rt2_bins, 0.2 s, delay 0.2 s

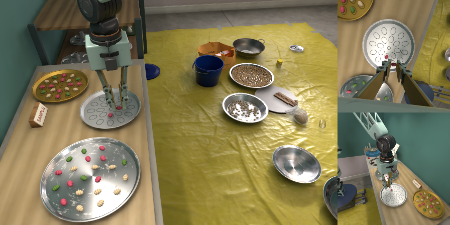R 633 637 83, -2 0 -100, 15 -99 0, 20. Camera -53 538 658, 73 -8 -68, -11 -99 0

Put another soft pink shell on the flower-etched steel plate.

0 138 127 124 129 128 122 226
